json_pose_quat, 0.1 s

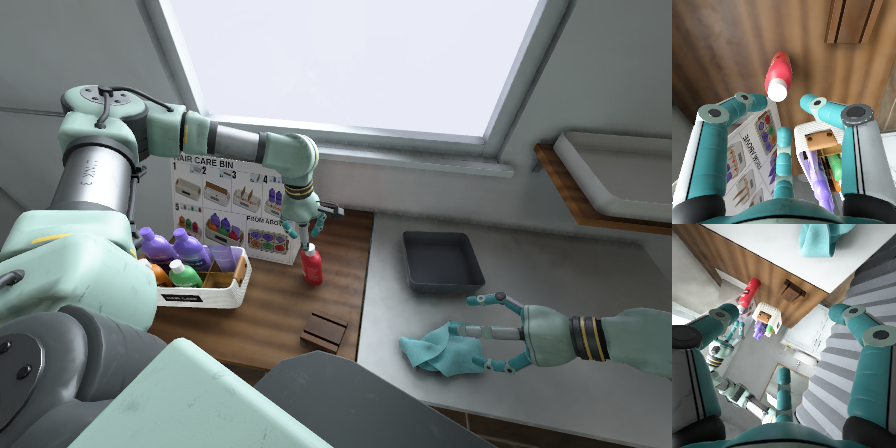R 408 -67 214, -6 78 -62, -99 -12 -5, 105, tips 0 -60 147, 52 30 147, -52 30 146. L 454 342 196, -1 1 -100, -78 -62 0, 42, tips 0 29 147, 25 -15 147, -25 -14 147. Base. Head 30 46. Camera 96 41 722, 60 35 -72, 50 -86 0
{"right": {"position": [0.408, -0.067, 0.214], "rotation": [0.304, -0.682, 0.589, 0.309], "gripper": 0.105, "thumb": [0.000, -0.060, 0.147], "index": [0.052, 0.030, 0.147], "middle": [-0.052, 0.030, 0.146]}, "left": {"position": [0.454, 0.342, 0.196], "rotation": [0.001, -0.900, 0.435, 0.004], "gripper": 0.042, "thumb": [0.000, 0.029, 0.147], "index": [0.025, -0.015, 0.147], "middle": [-0.025, -0.014, 0.147]}, "base": [0.000, 0.000, 0.000], "head": [0.526, 0.799]}

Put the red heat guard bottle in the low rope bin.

{"right": {"position": [0.408, -0.068, 0.214], "rotation": [0.305, -0.682, 0.588, 0.310], "thumb": [0.000, -0.061, 0.147], "index": [0.052, 0.031, 0.146], "middle": [-0.052, 0.031, 0.146]}, "left": {"position": [0.465, 0.337, 0.194], "rotation": [0.002, -0.901, 0.435, 0.000], "middle": [-0.025, -0.015, 0.147]}}
